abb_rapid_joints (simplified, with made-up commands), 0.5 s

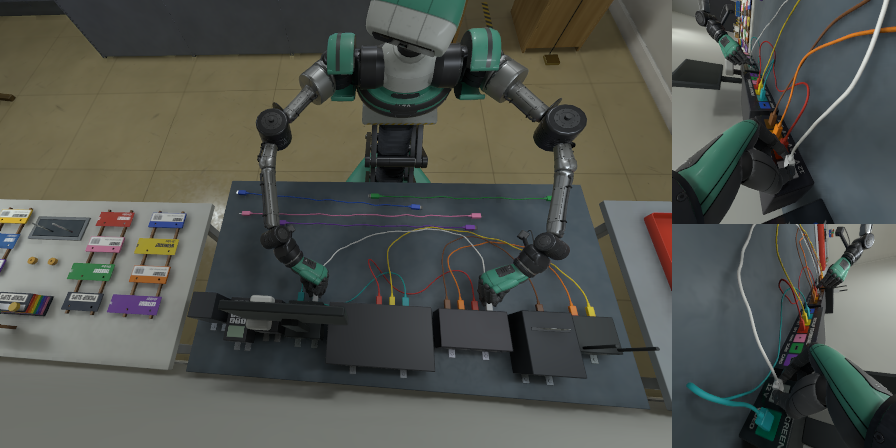R joints 101 41 -98 54 134 -46 -111, 743 -254 52, 63 -3 -78, 0 100 -4, 3, tips 16 34 124, 16 58 125, 7 45 63, -10 43 56, -22 41 51. L joints 101 42 -99 57 132 -44 -107, 738 239 52, 62 4 -79, -1 100 4, 2, tips 16 -35 124, 16 -59 126, 7 -45 63, -10 -43 56, -22 -42 51. Torso joints 167. Base. Camera 913 -106 939, -41 -11 -91, -7 99 -8
T_ROB_R: MoveAbsJ [100.7,41.1,-97.8,53.6,133.5,-45.8,-110.9], v10, fine, tool0;
T_ROB_R: g_MoveTo 2.8;
T_ROB_R: Set_thumb [16.5,33.8,123.8];
T_ROB_R: Set_index [16.4,57.9,125.4];
T_ROB_R: Set_middle [6.7,45.2,62.6];
T_ROB_R: Set_ring [-9.9,42.7,56.3];
T_ROB_R: Set_little [-21.7,41.4,51.3];
T_ROB_L: MoveAbsJ [101.4,41.7,-98.8,57.3,131.9,-43.5,-106.9], v10, fine, tool0;
T_ROB_L: g_MoveTo 2.1;
T_ROB_L: Set_thumb [15.6,-34.7,123.6];
T_ROB_L: Set_index [16.4,-58.8,126.2];
T_ROB_L: Set_middle [6.7,-45.0,62.6];
T_ROB_L: Set_ring [-10.0,-42.7,56.2];
T_ROB_L: Set_little [-21.6,-42.1,51.3];
Set_torso [166.8];
Set_base [0.0,0.0,0.0];

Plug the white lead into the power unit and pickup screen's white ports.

T_ROB_R: MoveAbsJ [97.6,43.0,-95.2,56.4,133.1,-39.9,-115.5], v30, fine, tool0;
T_ROB_R: g_MoveTo 0.0;
T_ROB_R: Set_thumb [18.7,64.6,109.8];
T_ROB_R: Set_index [22.0,26.9,109.4];
T_ROB_R: Set_middle [6.7,45.3,62.6];
T_ROB_R: Set_ring [-10.0,42.8,55.9];
T_ROB_R: Set_little [-20.9,40.6,52.0];
T_ROB_L: MoveAbsJ [98.5,43.8,-96.5,60.4,131.0,-37.1,-110.9], v30, fine, tool0;
T_ROB_L: g_MoveTo 0.0;
T_ROB_L: Set_thumb [18.3,-65.7,108.9];
T_ROB_L: Set_index [22.0,-26.3,110.0];
T_ROB_L: Set_middle [6.7,-45.0,62.5];
T_ROB_L: Set_ring [-10.1,-42.8,55.8];
T_ROB_L: Set_little [-21.4,-41.5,51.2];
